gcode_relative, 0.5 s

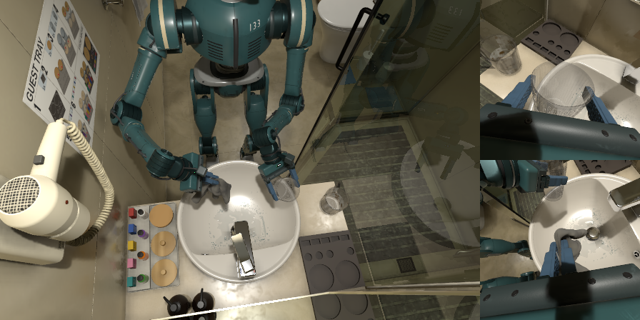R 521 -112 1045, 2 65 -76, 99 -13 -8, 6. L 560 130 973, 70 32 -64, 41 -91 -1, 82. Base. Camera 854 -99 1912, -41 8 -91, 13 99 3

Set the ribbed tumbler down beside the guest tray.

T1 G91 G1 X0.0 Y0.0 Z0.0 A0.0 B0.0 C0.0 S2.2
T2 G91 G1 X41.2 Y49.2 Z8.2 A2.6 B-5.8 C18.1 S72.6
